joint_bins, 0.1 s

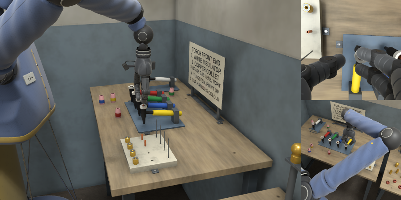R joints 128 28 -115 118 -68 29 71, 637 -70 161, -5 3 -100, -29 96 5, 16, tips 0 -20 177, 15 18 178, -15 18 178. Torso joints 538. Base. Camera 731 -1221 611, -5 93 -37, 100 4 -2

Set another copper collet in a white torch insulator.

129 135 124 130 128 124 122 28 128 128 128 128 128 128 128 128 128 128 128 128 128
